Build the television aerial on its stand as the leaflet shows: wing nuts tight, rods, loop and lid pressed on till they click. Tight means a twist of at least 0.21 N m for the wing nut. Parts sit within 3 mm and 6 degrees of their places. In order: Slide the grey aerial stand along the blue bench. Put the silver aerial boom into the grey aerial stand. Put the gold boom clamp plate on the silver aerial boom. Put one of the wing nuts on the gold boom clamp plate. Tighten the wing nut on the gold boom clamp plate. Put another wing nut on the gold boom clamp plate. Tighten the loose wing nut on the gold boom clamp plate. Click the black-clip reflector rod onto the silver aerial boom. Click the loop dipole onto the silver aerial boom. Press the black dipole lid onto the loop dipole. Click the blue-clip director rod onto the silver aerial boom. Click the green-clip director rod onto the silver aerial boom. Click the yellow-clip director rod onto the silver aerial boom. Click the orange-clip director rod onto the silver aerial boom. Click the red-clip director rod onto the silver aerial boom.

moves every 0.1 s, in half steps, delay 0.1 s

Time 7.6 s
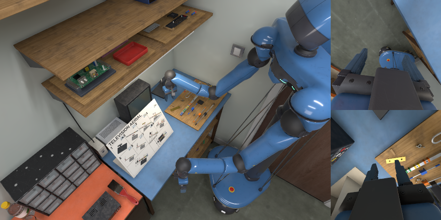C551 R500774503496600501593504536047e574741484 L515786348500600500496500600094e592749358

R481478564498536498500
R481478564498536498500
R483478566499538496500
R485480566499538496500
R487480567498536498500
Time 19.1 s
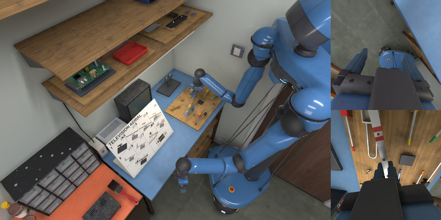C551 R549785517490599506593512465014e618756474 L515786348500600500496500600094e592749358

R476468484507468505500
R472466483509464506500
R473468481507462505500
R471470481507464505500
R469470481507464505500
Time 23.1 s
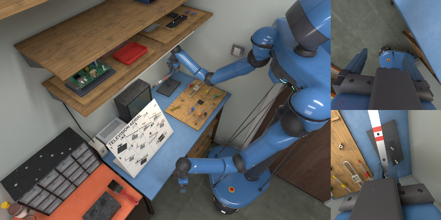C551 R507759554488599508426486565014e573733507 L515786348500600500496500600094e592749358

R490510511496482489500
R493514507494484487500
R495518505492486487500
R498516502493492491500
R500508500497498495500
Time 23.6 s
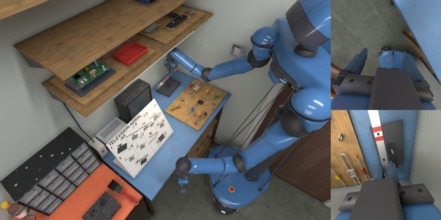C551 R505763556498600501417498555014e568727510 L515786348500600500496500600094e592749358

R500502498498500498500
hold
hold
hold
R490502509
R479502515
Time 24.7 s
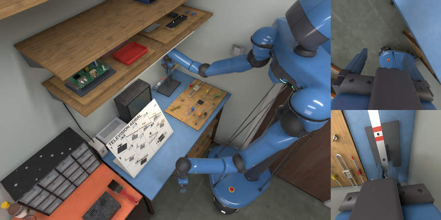C551 R500766559500600500416500555014e564720513 L515786348500600500496500600094e592749358

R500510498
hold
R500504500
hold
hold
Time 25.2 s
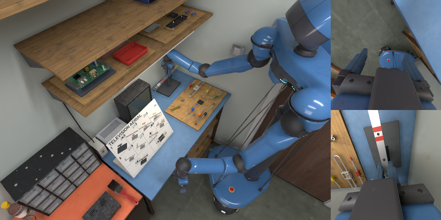C551 R500768559500600500416500555014e564720513 L515786348500600500496500600094e592749358

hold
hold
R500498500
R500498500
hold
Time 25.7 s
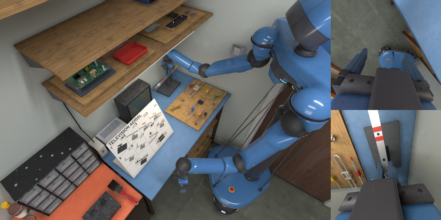C551 R500768559500600500416500555014e564721513 L515786348500600500496500600094e592749358

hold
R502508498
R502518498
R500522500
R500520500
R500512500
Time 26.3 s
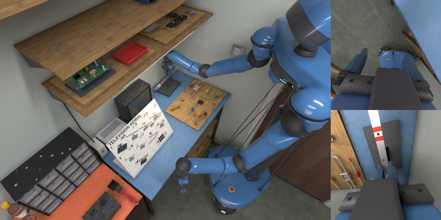C551 R500771559500600500416500555014e564721513 L515786348500600500496500600094e592749358

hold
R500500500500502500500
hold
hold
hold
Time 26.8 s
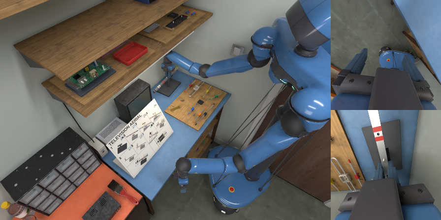C551 R500773559500600500417500556014e564721513 L515786348500600500496500600094e592749358

hold
R502500500500500500514
hold
hold
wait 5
R500482498
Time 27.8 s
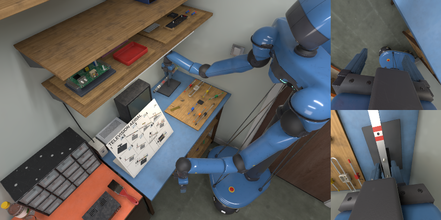C551 R500773559500600500417500556028e565721513 L515786348500600500496500600094e592749358

R501462494500502500500
R502448478502510502500
R505446456503516505508
R509468431503518507500
R513498409503522509500
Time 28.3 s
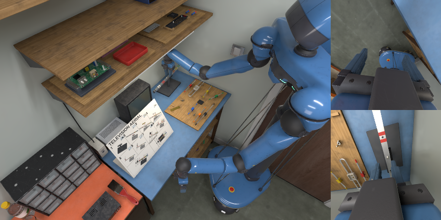C551 R500763554498600501421498561028e565724510 L515786348500600500496500600094e592749358

R517524399503524509500
R517540399499524504500
R518550404496522499500
R518554406494522497500
R520556406495524495500
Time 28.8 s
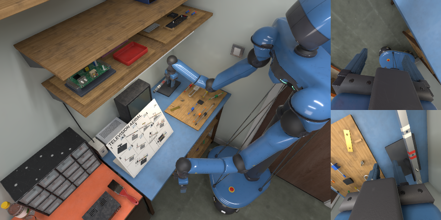C551 R504769528493600504436493576036e575739494 L515786347500600500496500600094e592749358

R521556408495524493500
R520552414495520493500
R519548422495518493500
R516538438497516495500
R513532456498512500500
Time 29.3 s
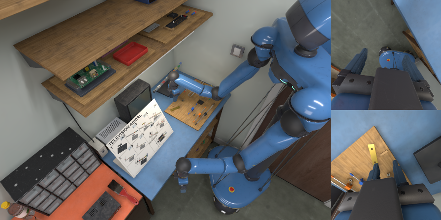C551 R509784504500600501453499588036e583747482 L515786347500600500496500600094e592749358

R509524469500508500500
R506518479500506500500
R502512488
R501508494
hold
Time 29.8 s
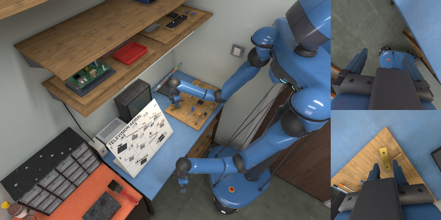C551 R511790496500600500460500592036e588749479 L515786348500600500496500600094e592749358

hold
hold
R502510500500498500500
R502520500
R502526502500498500500
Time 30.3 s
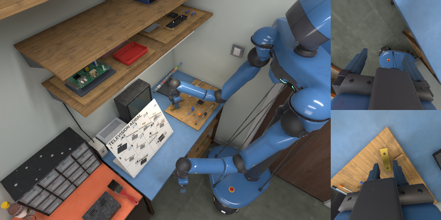C551 R512793495500600500459500591036e588749478 L515786348500600500496500600094e592749358

R500528502
R500526500
R500520498
R500514500
R500514500498500500464
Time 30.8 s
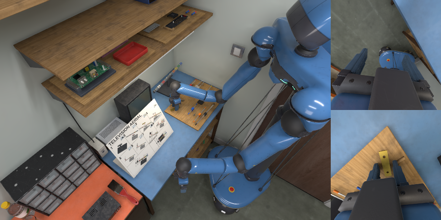C551 R512797496499600501459499591036e589749478 L516786347500600500496500600094e592749358

hold
hold
hold
hold
R511514486497498495500
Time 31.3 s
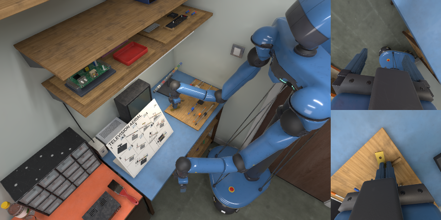C551 R511798497499600501459499591000e589750478 L515786348500600500496500600094e592749358

hold
R503506494
hold
hold
R500500498
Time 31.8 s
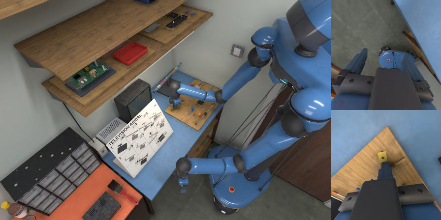C551 R512798496500600501458499591000e589750478 L516786347500600500496500600094e592749358

R503496496
R503494494
R503494492500500500528
hold
R500498498
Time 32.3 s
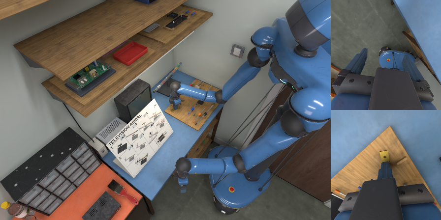C551 R512797494500600500458500591000e589750478 L515786347500600500496500600094e592749358

R500500500
hold
hold
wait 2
R500506500
R500510500500500500472
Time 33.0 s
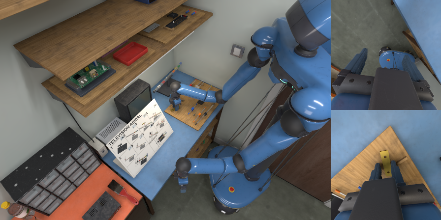C551 R512797494500600500458500591028e589750478 L515786348500600500496500600094e592749358

R500508500
hold
hold
hold
hold
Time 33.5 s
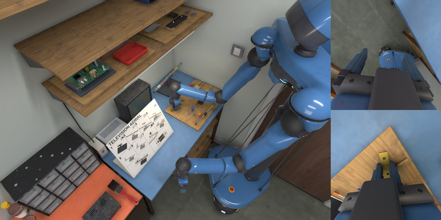C551 R512799494500600500458500591020e589750478 L515786348500600500496500600094e592749358

hold
hold
R500484502
R499466506500496500500
R496446522500490500500
R493432539500484500500
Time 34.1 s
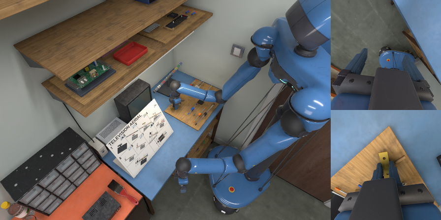C551 R512794495500600500456500590019e589750478 L515786348500600500496500600094e592749358

R490432561500480502500
R489442577500478502500
R489452589502478502500
R491460594504478503500
R490464596504476503500
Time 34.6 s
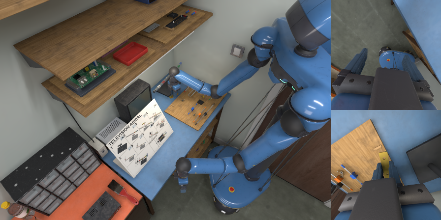C551 R509778515498600500440499580019e582745486 L515786348500600500496500600094e592749358

R490466596504476503500
R490466596502478500500
R491468594501480496500
R490472585499480496500
R490476573499482496500
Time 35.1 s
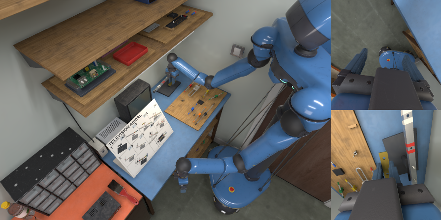C551 R507769541499600500424499565019e573736500 L515786348500600500496500600094e592749358

R491478557500486498500
R492482545500490500500
R495490532500492500500
R494492521
R496496513502498500500
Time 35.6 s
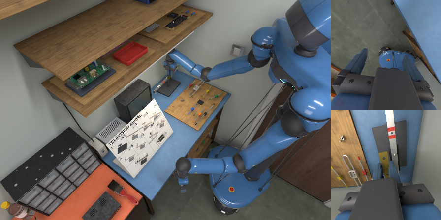C551 R505765555501600499417501556019e568726510 L515786348500600500496500600094e592749358

R499498508
R500500502
hold
hold
hold
R493500507
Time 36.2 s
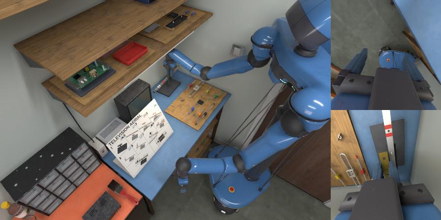C551 R504765556500600500417500555019e567725511 L515786348500600500496500600094e592749358

R484502512
R482504513
R484506510
R491506507
R496506501
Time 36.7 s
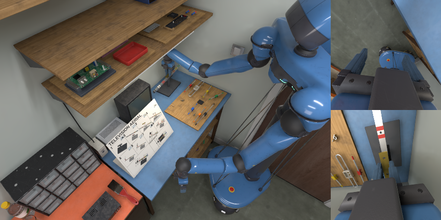C551 R500766559501600500417501555019e564721513 L515786348500600500496500600094e592749358

R500508500
R500510500
R500514500
R500514500
hold
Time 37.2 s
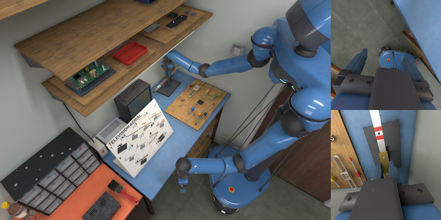C551 R500770559500600500417500555019e564721513 L515786348500600500496500600094e592749358

hold
hold
hold
R502502500500498500513
hold
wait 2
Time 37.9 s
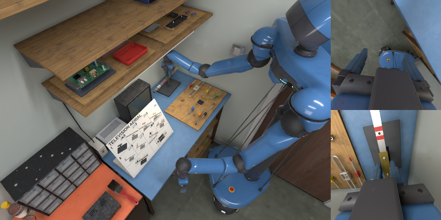C551 R500770559500600500416500555032e564721513 L515786348500600500496500600094e592749358

hold
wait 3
R500484498500502500500
R505468495500506502500
R517462485501512504500
R529466470503522505496
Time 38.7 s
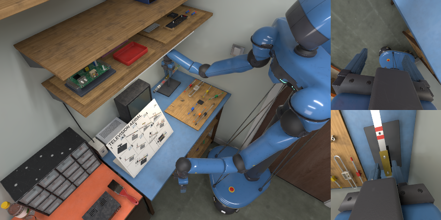C551 R501766558499600500418499557032e566723512 L515786348500600500496500600094e592749358

R538488452503528507500
R547512439504532511500
R545532435503534509500
R540540432499534506500
R538546431498534502500
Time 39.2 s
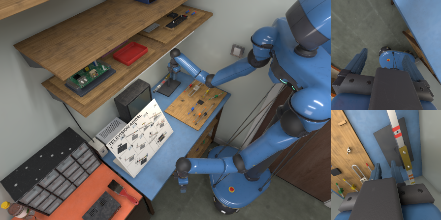C551 R511766545493600505435491576028e576737502 L515786348500600500496500600094e592749358

R537550433494534499500
R535552433492534497500
R533550435493534495500
R532548438493532493500
R531544446495528493500
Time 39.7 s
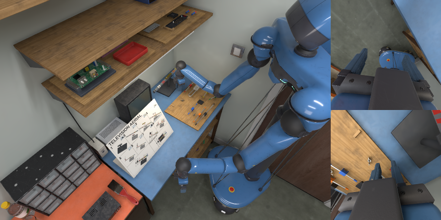C551 R520779527495600503463495593028e589748489 L515786348500600500496500600094e592749358

R527536458495522493500
R522528467497518495500
R514522478498514498500
R509518485498508500500
R505512493500504500500
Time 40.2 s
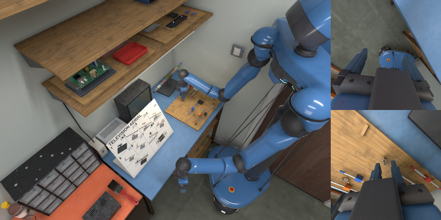C551 R527789515500600500484500599028e597752483 L515786348500600500496500600094e592749358

R503506496
hold
R500500500
hold
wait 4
R500500502
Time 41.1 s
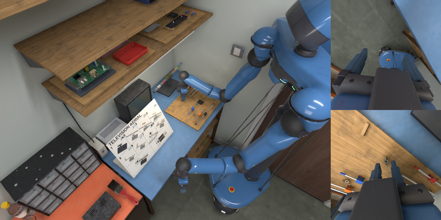C551 R527791515500600500485500599028e598752482 L515786348500600500496500600094e592749358

hold
hold
hold
R500510500500502500500
R500520498500504500500
R502526498
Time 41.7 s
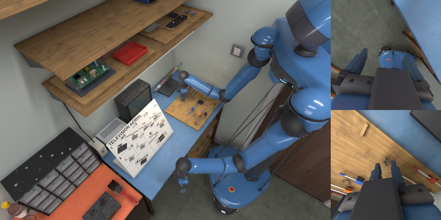C551 R527791515500600500486500599028e598752482 L515786348500600500496500600094e592749358

R502526500
R500524500
R500518500
R500510500
hold
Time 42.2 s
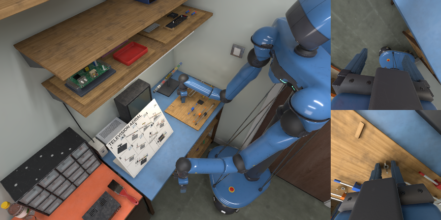C551 R527798515500600500487500599028e599752482 L515786348500600500496500600094e592749358

hold
R502498500500500500472
hold
R500500500
hold
hold
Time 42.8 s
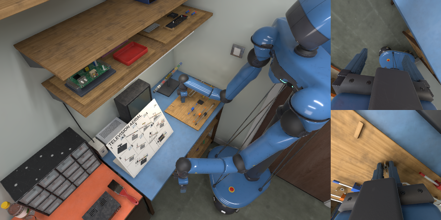C551 R527799515500600500487500599012e599752482 L515786348500600500496500600094e592749358

hold
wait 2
R500484502
R495464505500494500500
R485446518500482500500
R475438530500472500500
